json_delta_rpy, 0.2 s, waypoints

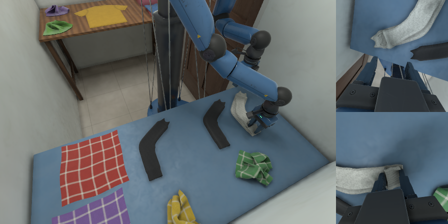R 521 52 767, 0 0 -100, 98 -18 0, 34. L 315 143 867, 0 0 -100, -2 -100 0, 68. Base. Camera 612 -556 1444, -48 37 -79, 58 81 2

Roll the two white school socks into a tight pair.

{"right": {"position": {"x": 0.0, "y": -0.1, "z": -2.0}, "rotation": {"roll": 0.0, "pitch": 0.0, "yaw": -0.5}, "grip": 0.40}, "left": {"position": {"x": 0.3, "y": 0.0, "z": -0.1}}, "base": {"forward": 0.1, "left": 0.0, "turn_left": 0.0}}
